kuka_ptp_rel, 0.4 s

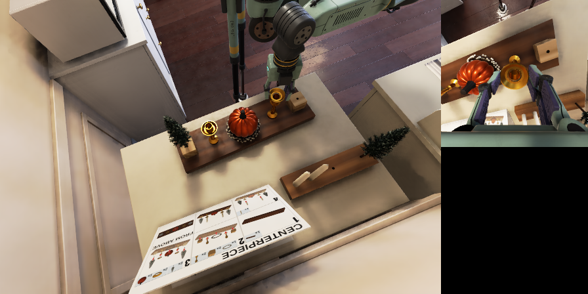R joints -90 106 59 139 -124 -96 -66, 482 63 170, 0 0 -100, -18 98 0, 52. Torso joints 618. Base. Camera 906 7 754, -34 -16 -93, -15 98 -12

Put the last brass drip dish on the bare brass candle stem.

PTP_REL {A1 0.05, A2 -1.37, A3 2.96, A4 1.91, A5 2.98, A6 1.51, A7 -0.55}
GRIP(43.3)
